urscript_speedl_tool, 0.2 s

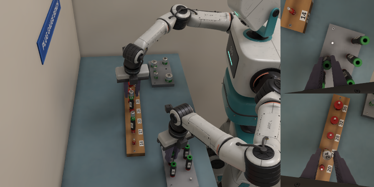R -42 863 1021, -5 97 25, 98 0 18, 35. L 114 935 732, -6 99 12, 87 -1 49, 19. Base. Camera 991, 0 65 76, 100 0 0

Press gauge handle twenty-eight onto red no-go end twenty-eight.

speedl(in_tool([0.017, -0.001, -0.064, 0.00, 0.00, 0.00]), a=5) # right
rq_move(185) # right
speedl(in_tool([0.002, -0.001, -0.011, 0.00, 0.00, 0.00]), a=5) # left
rq_move(236) # left
set_base([0.000, 0.000, 0.00])
